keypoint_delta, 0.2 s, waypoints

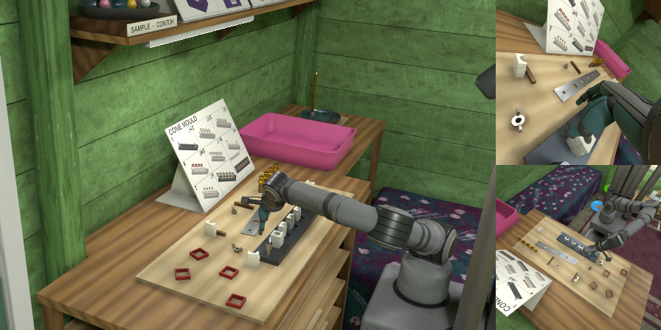R 80 774 1380, -13 99 5, 6 -4 100, 29, tips 13 11 105, 13 68 105, 5 36 62. Base. Camera 854, 2 39 92, 100 -5 0

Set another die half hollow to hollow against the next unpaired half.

R437500520531502494489500497t500500500i500501500m500500501 B500500500
